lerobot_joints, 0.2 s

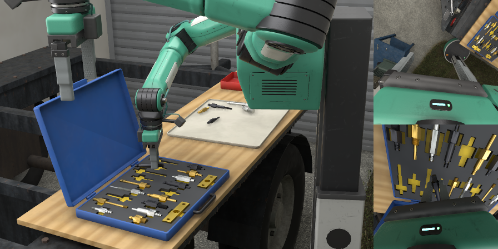R joints 63 35 -101 114 -120 76 81, 421 -110 76, -2 0 -100, -6 100 0, 18. L joints 24 111 -7 107 114 -102 14, 389 560 550, 0 0 -100, 0 -100 0, 110. Torso joints 862. Base. Camera 64 1437 827, 15 -92 -37, -99 -15 -4
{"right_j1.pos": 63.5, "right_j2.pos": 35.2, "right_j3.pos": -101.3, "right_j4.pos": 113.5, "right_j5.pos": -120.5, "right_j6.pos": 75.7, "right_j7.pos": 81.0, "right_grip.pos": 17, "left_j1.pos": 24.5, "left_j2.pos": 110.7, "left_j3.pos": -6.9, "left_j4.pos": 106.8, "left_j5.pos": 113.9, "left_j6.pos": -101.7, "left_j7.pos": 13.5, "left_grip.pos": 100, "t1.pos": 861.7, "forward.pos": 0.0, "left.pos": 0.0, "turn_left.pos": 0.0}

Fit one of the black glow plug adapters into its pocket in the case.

{"right_j1.pos": 62.6, "right_j2.pos": 28.2, "right_j3.pos": -98.4, "right_j4.pos": 107.5, "right_j5.pos": -119.8, "right_j6.pos": 78.0, "right_j7.pos": 88.4, "right_grip.pos": 0, "left_j1.pos": 24.6, "left_j2.pos": 110.7, "left_j3.pos": -7.0, "left_j4.pos": 106.8, "left_j5.pos": 114.0, "left_j6.pos": -101.7, "left_j7.pos": 13.5, "left_grip.pos": 100, "t1.pos": 861.7, "forward.pos": 0.0, "left.pos": -0.1, "turn_left.pos": 0.0}
